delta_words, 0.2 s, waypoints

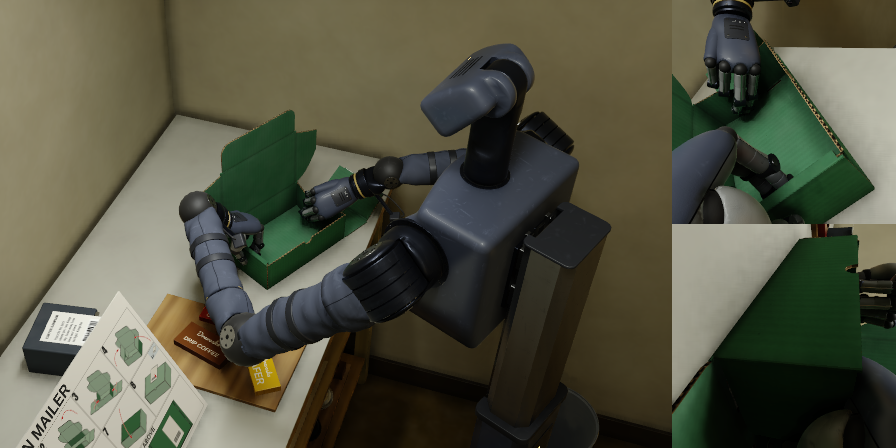R -6 1462 1615, -56 66 49, -69 -5 -72, 0, tips 13 40 123, 24 53 126, 6 50 124, -10 43 56, -22 42 51. L -133 1437 1439, 1 100 2, -72 2 -70, 3, tips 15 -37 123, 24 -55 125, 7 -55 125, -10 -41 57, -22 -40 52. Base. Camera 1486, 3 68 73, 100 -4 0

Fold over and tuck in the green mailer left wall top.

R up 5 away 4 tipnear 5 ccw 2 tipright 3t500498500i500501500m500502500r500500500l501500500 L left 3 down 8 away 1 tipnear 1 close 3t505466482i495521490m498518488r500499498l500500500 B500500500
